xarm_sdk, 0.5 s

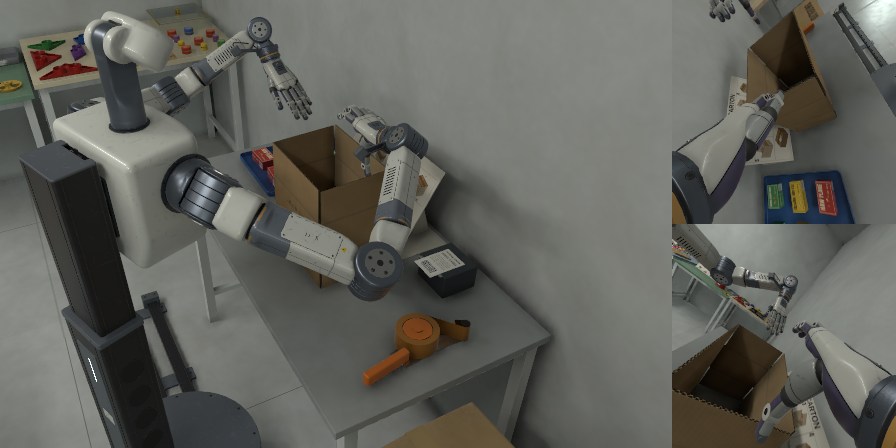R 535 -185 391, 18 54 -82, 26 78 57, 96, tips 18 -34 110, 21 130 107, 4 131 108, -12 131 104, -32 125 84. L 614 176 350, 1 12 -99, 5 99 12, 30, tips 55 -104 74, 27 -143 97, 4 -154 102, -18 -145 97, -40 -122 87. Base. Camera -506 -1063 1154, 60 54 -59, 67 -74 0
right.set_servo_cartesian([535.0, -185.4, 391.0, 145.0, 0.0, 161.7])
right.set_gripper_position(850)
right.move_thumb(18.4, -34.0, 110.1)
right.move_index(21.2, 130.1, 107.0)
right.move_middle(3.9, 130.7, 107.9)
right.move_ring(-12.3, 130.7, 104.2)
right.move_little(-31.5, 124.6, 83.8)
left.set_servo_cartesian([614.0, 176.0, 349.6, 173.1, 0.0, 176.9])
left.set_gripper_position(262)
left.move_thumb(55.3, -103.7, 74.0)
left.move_index(27.0, -143.0, 97.3)
left.move_middle(4.5, -153.6, 102.1)
left.move_ring(-17.9, -145.3, 97.2)
left.move_little(-40.0, -121.7, 86.9)
base.move(0.0, 0.0, 0.0)

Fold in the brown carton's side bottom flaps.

right.set_servo_cartesian([537.2, -174.7, 346.4, 145.0, 0.0, 161.1])
right.move_thumb(15.4, -36.5, 105.8)
right.move_index(21.0, 130.4, 106.8)
right.move_middle(4.0, 130.8, 107.8)
right.move_ring(-12.2, 130.7, 104.1)
right.move_little(-30.9, 124.9, 83.4)
left.set_servo_cartesian([618.8, 178.3, 304.3, 173.1, 0.1, 176.2])
left.move_thumb(55.3, -103.7, 73.9)
left.move_index(27.0, -142.7, 97.5)
left.move_middle(4.5, -152.7, 102.8)
left.move_ring(-17.5, -144.4, 97.6)
left.move_little(-40.2, -123.6, 84.0)
base.move(0.0, 0.1, 0.0)
